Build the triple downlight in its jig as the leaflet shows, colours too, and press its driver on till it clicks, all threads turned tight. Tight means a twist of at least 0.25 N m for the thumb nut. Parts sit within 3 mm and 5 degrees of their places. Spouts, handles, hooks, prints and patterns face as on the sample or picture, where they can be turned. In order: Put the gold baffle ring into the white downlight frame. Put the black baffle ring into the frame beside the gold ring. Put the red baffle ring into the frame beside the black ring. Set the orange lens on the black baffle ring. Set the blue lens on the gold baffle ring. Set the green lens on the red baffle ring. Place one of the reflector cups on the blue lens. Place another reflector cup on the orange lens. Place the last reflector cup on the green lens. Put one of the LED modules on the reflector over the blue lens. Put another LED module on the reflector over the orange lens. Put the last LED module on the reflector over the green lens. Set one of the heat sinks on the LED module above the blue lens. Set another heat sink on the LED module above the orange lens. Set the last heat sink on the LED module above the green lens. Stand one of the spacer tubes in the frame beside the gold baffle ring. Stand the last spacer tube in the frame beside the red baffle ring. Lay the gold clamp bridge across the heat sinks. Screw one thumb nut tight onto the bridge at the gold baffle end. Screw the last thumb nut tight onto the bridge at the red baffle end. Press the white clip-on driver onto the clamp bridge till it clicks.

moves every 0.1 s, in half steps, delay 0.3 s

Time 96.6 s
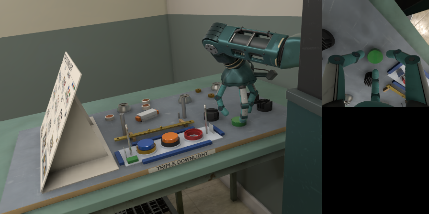C521 R550587444500600500414500448059t500462652i533519652m467519652e583529390

Rt500504500i496498500m504498500
Rt500504500i496498500m504498500
Rt500504500i496498500m504498500
Rt500504500i496498500m504498500
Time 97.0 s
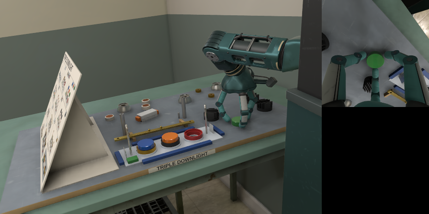C521 R550590444500600500414500448049t500467652i528516652m472516652e583529390

Rt500504500i496498500
Rt500501500i499499500m501500500
Rt500504499i494497498m506497498
Rt500508497i489494495m511494495
Rt500511496i486492494m514492494
R500498500
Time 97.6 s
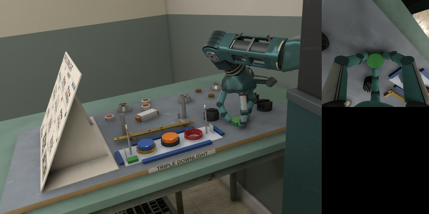C521 R550590444500600500414500448042t500470653i526515653m475515652e583529390

R500482500m512493495
R500460500
R500436500
R500426500500496500500
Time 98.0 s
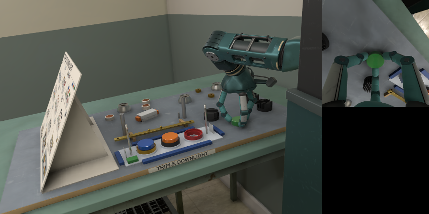C521 R550590444500600500414500448039t500471652i524514652m476514652e583529390

R500444500500484500500
R500468500500470500500
R500480500500460498500
R500480500500458498500
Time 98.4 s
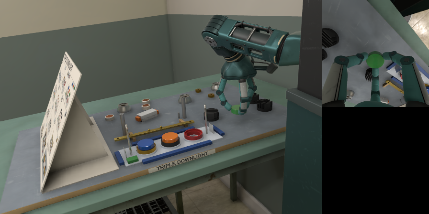C521 R550577444500600500416500446039t500471652i524514652m476514652e583529390

R497472497500460500500
R495462497500460502500
R489454495500460500500
R481450491500460500500
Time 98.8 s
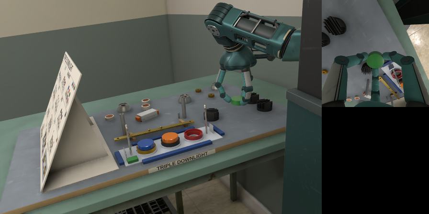C521 R550572444501600500434500425039t500471652i524514652m476514652e587528388

R468446486500460500500
R455446481500460500500
R439454473500460500500
R425466468500460502500
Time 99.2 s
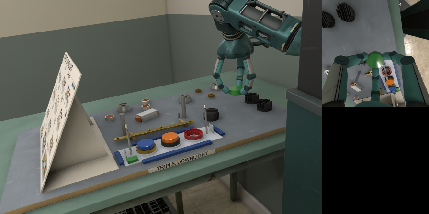C521 R547562442500600500458500409039t500471652i524514652m476514652e588528389

R413480461500460502500
R405492457498460500500
R407514457498462500500
R420538466500464502500
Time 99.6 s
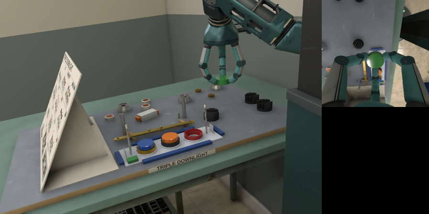C521 R533553436500600501486501401039t500471652i524514652m476514652e582530398

R447572479500464502500
R476598488498468501500
R497600495498474501500
R502586499500478502500
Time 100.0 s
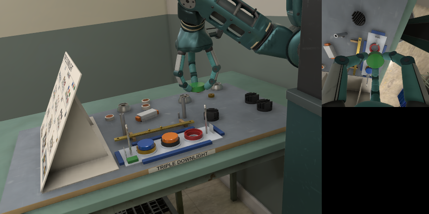C521 R515558428500600501514501401039t500471652i524514652m476514652e576531401

R502564500500484502500
R500544502500490502500
R500526502500494502500
R500514500
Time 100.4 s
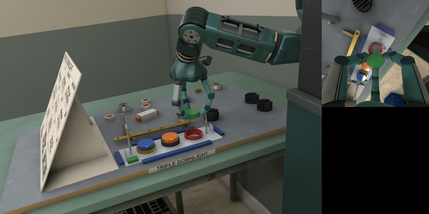C521 R514577427501600500532500405039t500471652i524514652m476514652e583530400

hold
hold
hold
hold
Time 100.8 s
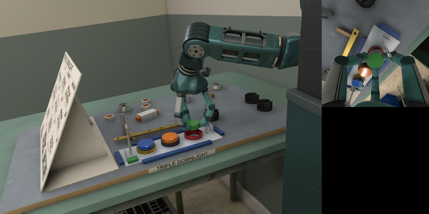C521 R513582428500600500536500407039t500471652i524514652m476514652e585530399

R500506500502500499500
R500510498
R500512498
R500512500
R500514500
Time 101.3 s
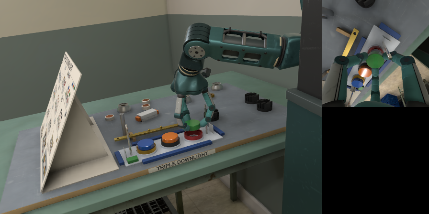C521 R513582427500600501536501407039t500471652i524514652m476514652e585530400

R500512500
R500510500
R500508500
hold
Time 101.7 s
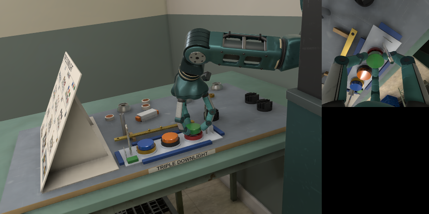C521 R513585427500600501536501407039t500471652i524514652m476514652e585530400

Ri488492495m511493496
Ri488492495m511493496
Ri488492495m511493496
Rt500508497i491494496m509495497
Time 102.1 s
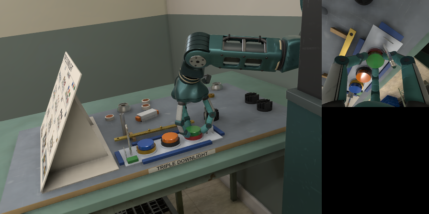C521 R513587427500600501536501407039t500471652i524514652m476514652e585530400

R500500500t500503499i497498499m503498499
R500502500t500499500i501500500m499500500
Rt500499500i501501500m499501500
Rt500498500i501501500m498501500
Rt500498500i502501500m498501500
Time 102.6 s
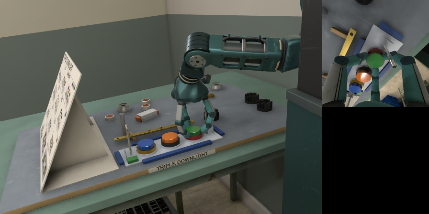C521 R513587427500600501536501407041t500471652i525515652m475514652e585530400

R500496500t500494500i505503500m495503500
R500482500t500489500i510506500m490506500
R500464500t500486500i512507500m487507500
R502444500
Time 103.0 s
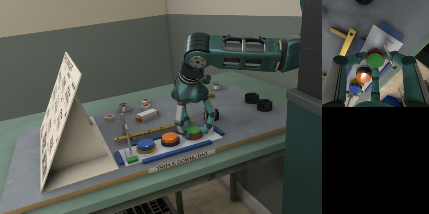C521 R513586427500600501536501407047t500467652i528516652m473516652e585530400

R500428502
R499412504
R499408512500502498500
R501430546i501501500
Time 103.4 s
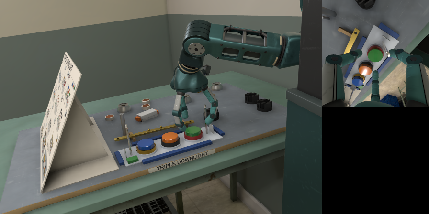C521 R513576427500600501536501407074t500454652i539522652m461522652e584530400

R499458582500502500500
R498478602500504500500
R499488607
R499494607500504500500
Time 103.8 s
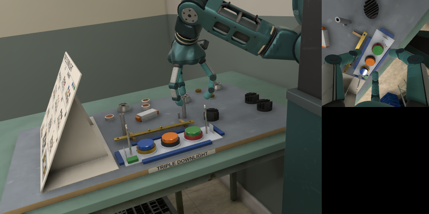C521 R513561436500600501535501406075t500454652i540523652m460523652e576531400

R499498607
R499498607500502500500
R500498605500504500500
R499500607
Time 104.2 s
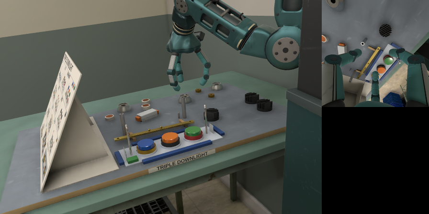C521 R513559459500600500532500405075t500454652i540523652m460523652e566531406

R499500607502504500500
R500500605
R499500600502504500500
R500500588
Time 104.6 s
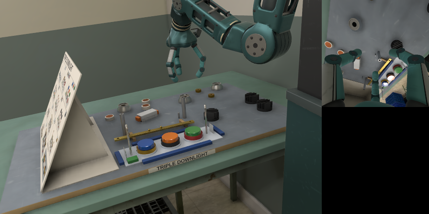C521 R513559481500600499530499405075t500454652i540523652m460523652e557528418

R500498570
R499498547
R499498531502502500500
R500500516
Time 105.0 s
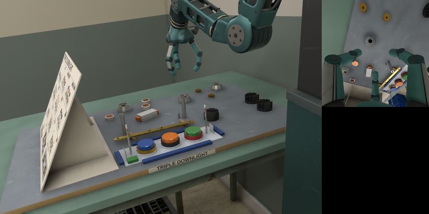C521 R513559499500600500529499404075t500454652i540523652m460523652e552524431

hold
hold
hold
R500504498
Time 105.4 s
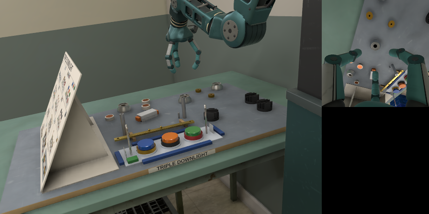C521 R513559504500600500528500404075t500454652i540523652m460523652e551522434

R500516498e500516500
R500532500e500534502
R500548500e500546500
R500554500e500546498
R500552500e500544498
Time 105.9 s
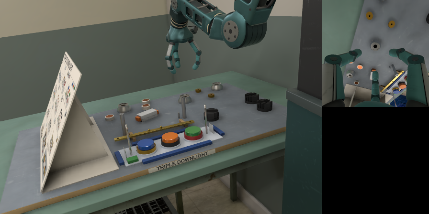C521 R513562504500600500528500404075t500454652i540523652m460523652e551526433

R500544500e500542500
R500540500e500542502
R500538500e500542502
R500528500e497540503
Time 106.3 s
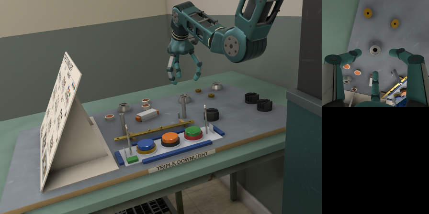C521 R513572504500600500528500404075t500454652i540523652m460523652e551535433

hold
hold
hold
hold
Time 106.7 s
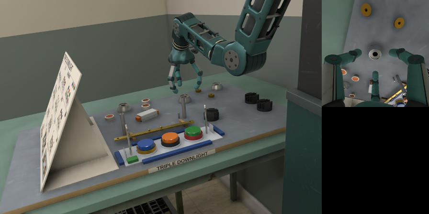C521 R513579504500600500528500404075t500454652i540523652m460523652e551543433

hold
R500522500t500503500i497498500m503498500
R500540500498498500500t500505500i496498500m504498500
R500550498
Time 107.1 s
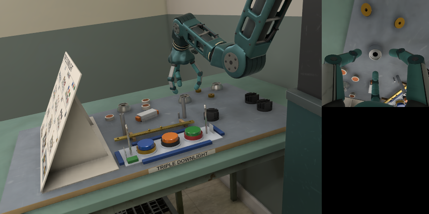C521 R513579504500600500528500404075t500454652i540523652m460523652e551542434

R500546500t500505500i496498500m504498500
R500534500t500502500
R500518500t500506499i493496499m507496499
R500510500t500501500i499500500m501500500
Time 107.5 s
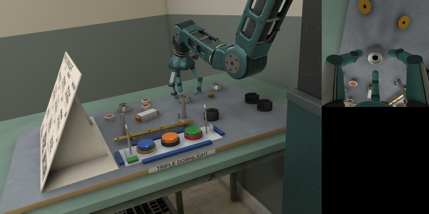C521 R513587504501600499529499404068t500458652i537521652m464521652e552543432

R500506500t500505499i494497499m506497499
Rt500499501i501501501m498501501
hold
R500502500m497502501
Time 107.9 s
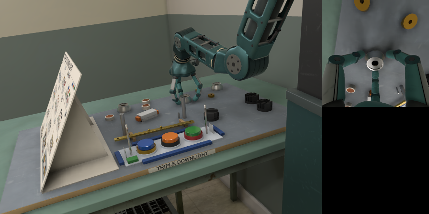C521 R513591504500600499529499404058t500462652i533519652m468518652e552543432

Rt500498501i503501501m497502501
Rt500502500i498499500m501499500
Rt500505500i496498500m504498500
R500502500
Rt500506500i496498500
Rt500506500i496498500m504498500
Ri496498500m504498500
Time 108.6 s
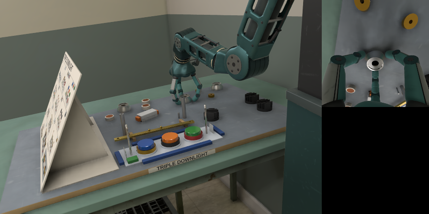C521 R513591504500600500529500404053t500465653i530517652m470518652e552543432

Rt500503499i499499500
Rt500505498i495497498m504497498
Rt500509496i490494496m509495496
Rt500513495i485492494m514492494
Rt500512496
hold
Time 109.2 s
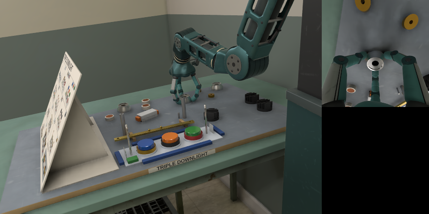C521 R513591504500600500529500404047t500468652i527516652m472516652e552543432

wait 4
R500484500
R501464496
R502442490
R506432477
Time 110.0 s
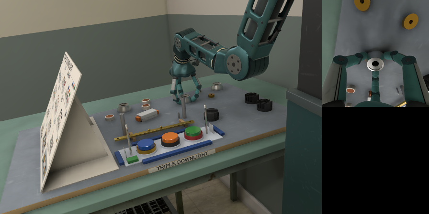C521 R513590504500600499528499404045t500469652i527515652m473516652e552543432

R514430452500498500500
R521436429500496500500
R525448411498494500500
R525462405498494500500
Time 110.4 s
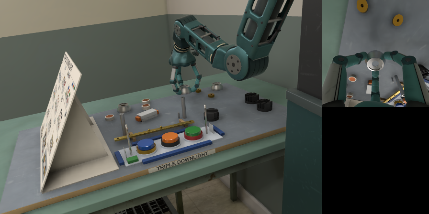C521 R514577499500600500529500404045t500469652i527515652m473516652e552544430

R520476400498494500500
R514482397
R507488393498496500500
R499494393498496500500
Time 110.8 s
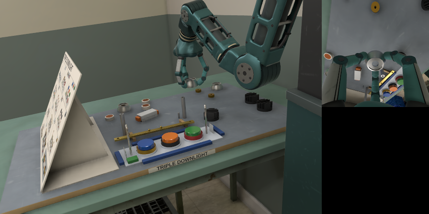C521 R519568479500600500533501406045t500469652i527515652m473516652e558548419

R488498394499494498500
R475500397
R460502402498496500500
R448502407498496501500
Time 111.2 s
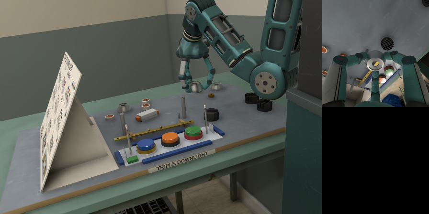C521 R519566457500600500536500407045t500469652i527515652m473516652e564550408

R438504413498494500500
R429506419
R423510428498496500500
R419514433498496501500
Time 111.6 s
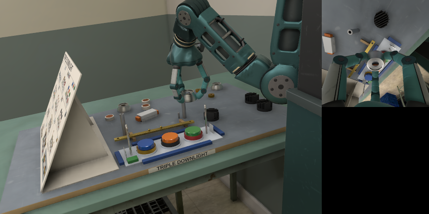C521 R509566438500600500539500408045t500469652i527515652m473516652e564551404

R418520437498496501500
R419526442500496502500
R431534453
R449538465500496502500
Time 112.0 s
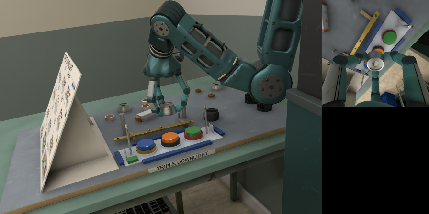C521 R493569423501600500541500409045t500469652i527515652m473516652e554549403

R470536480
R486530490
R495520497
R498510500
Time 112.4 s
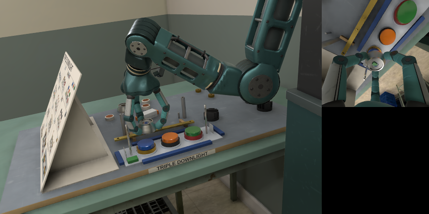C521 R481577415500600500544500410045t500469652i527515652m473516652e548548401

R500504500
hold
hold
hold
